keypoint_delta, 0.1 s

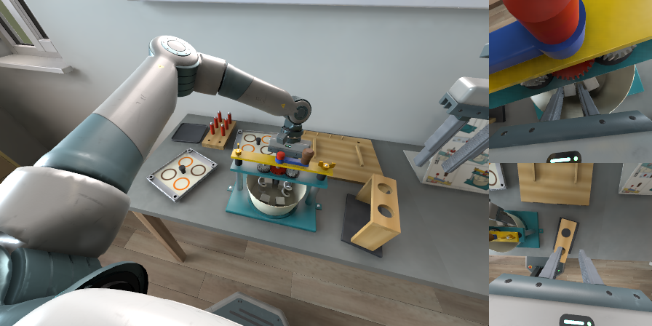R 415 282 272, 0 100 0, 94 0 -34, 42. L 136 520 402, -5 95 -30, -92 8 39, 36. Base. Head 20 46. Camera 564, 0 72 69, 100 0 0

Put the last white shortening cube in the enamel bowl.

R500500500500500500500500500 L500494502500500499500500499 B500500500 E499500
